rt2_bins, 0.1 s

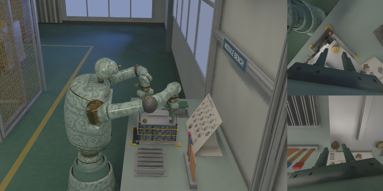R 565 -38 215, 0 -1 -100, -17 98 -1, 44. L 394 133 214, 0 0 -100, 87 49 0, 44. Base. Camera 288 -1688 1155, 5 90 -43, 100 -4 2

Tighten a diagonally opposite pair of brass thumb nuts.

0 128 129 127 129 129 128 153 128 128 128 128 128 128 152 128 128 128
